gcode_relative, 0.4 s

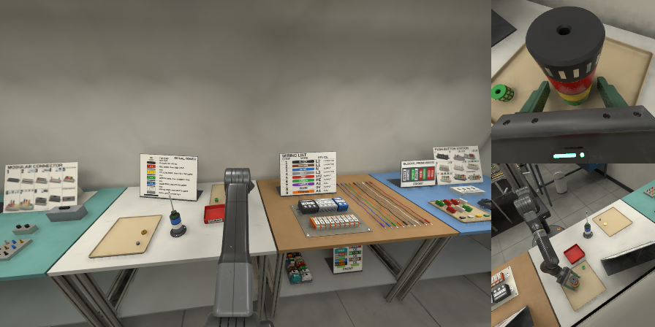R 902 -27 828, 65 41 -64, 53 -85 0, 78. Camera -75 -11 1528, 89 -11 -44, -12 -99 0

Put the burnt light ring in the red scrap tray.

G91 G1 X-0.4 Y-0.1 Z26.1
